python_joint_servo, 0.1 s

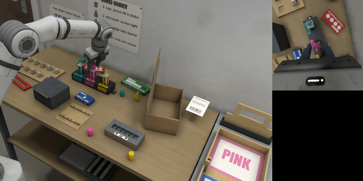R joints 25 33 75 18 72 87, 645 -203 110, 13 26 -96, 89 -47 -1, 40. Torso joints 303. Base. Camera -329 -614 819, 77 15 -63, 26 -96 9
arm.servo_j([0.440, 0.584, 1.312, 0.314, 1.255, 1.516])
arm.gripper.move(0.040)
torso.move(0.303)
base.move(0.000, 0.000, 0.000)

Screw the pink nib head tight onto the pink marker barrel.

arm.servo_j([0.437, 0.578, 1.317, 0.309, 1.248, 1.482])
